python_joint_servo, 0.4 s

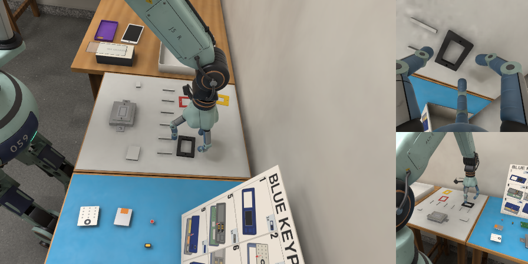R joints -16 40 89 -4 43 5, 517 153 48, 0 -1 -100, 97 24 0, 69, tips 0 -60 146, 29 17 147, -29 17 146. Torso joints 263. Base. Camera 563 -304 638, -6 63 -77, 95 27 15
arm.servo_j([-0.280, 0.703, 1.551, -0.070, 0.748, 0.086])
arm.gripper.move(0.069)
arm.move_thumb(0.000, -0.060, 0.146)
arm.move_index(0.029, 0.017, 0.147)
arm.move_middle(-0.029, 0.017, 0.146)
torso.move(0.263)
base.move(0.000, 0.000, 0.000)

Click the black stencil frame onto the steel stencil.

arm.servo_j([-0.276, 0.751, 1.548, -0.073, 0.705, 0.095])
arm.move_thumb(0.000, -0.059, 0.147)
